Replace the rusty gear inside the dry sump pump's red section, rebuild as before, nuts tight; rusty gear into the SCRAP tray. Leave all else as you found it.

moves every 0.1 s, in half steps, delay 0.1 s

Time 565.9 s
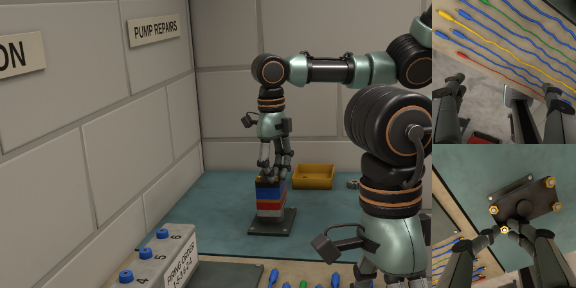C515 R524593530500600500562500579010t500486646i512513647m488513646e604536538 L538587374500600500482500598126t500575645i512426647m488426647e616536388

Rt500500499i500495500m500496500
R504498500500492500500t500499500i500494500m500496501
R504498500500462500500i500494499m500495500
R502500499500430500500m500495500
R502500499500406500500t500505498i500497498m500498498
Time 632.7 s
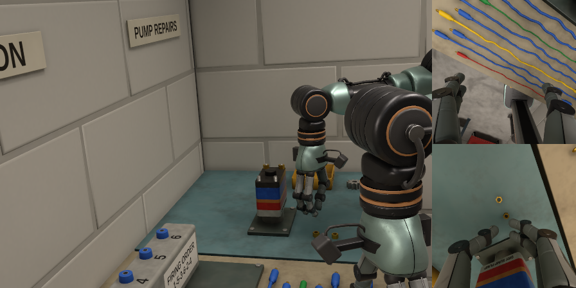C515 R543609522500600500427500431017t500482645i512516647m488516646e622543534 L538587374500600500482500598126t500575645i512426647m488426647e616536388

R489446516500610500500
R490444517500612500500
R490444517500612500500
R490444517500612500500
R487448521500612500500
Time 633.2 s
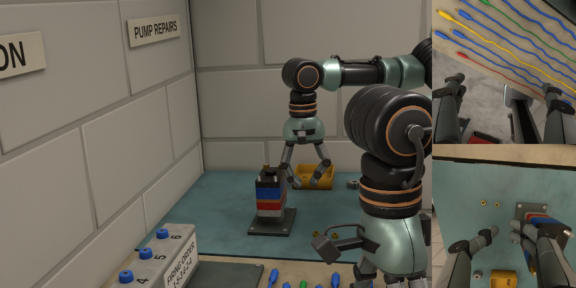C515 R540593528500600500407500536017t500483645i512516647m488516646e618539543 L538587374500600500482500598126t500575645i512426647m488426647e616536388

R486454523500612500500
R483464527500612500500
R478472534500616500500
R474484540500616500500
R468490547500618500500
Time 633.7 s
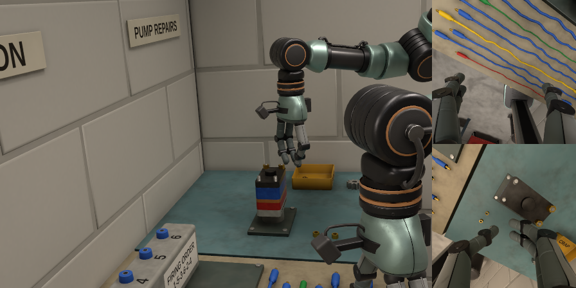C515 R535585535500600500474500597017t500483645i512516647m488516646e614535549 L538587374500600500482500598126t500575645i512426647m488426647e616536388

R467496549500618500500
R467498549501616502500
R469498548501614502500
R472498545500608500500
R474498540500596500500
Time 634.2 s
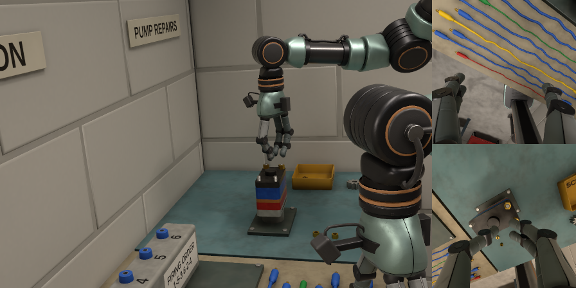C515 R525584548500600499573500568017t500483645i512516647m488516646e606529554 L538587374500600500482500598126t500575645i512426647m488426647e616536388

R480502530503574501500
R488516518503548501500
R497532508500526500500
R501534502500510500500
R502526499
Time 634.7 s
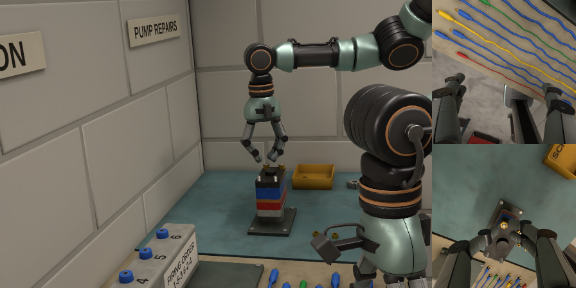C515 R521590555501600499597499524017t500483645i512516647m488516646e601527553 L538587374500600500482500598126t500575645i512426647m488426647e616536388

R502514499
R504506498
hold
hold
Rm500500501
hold
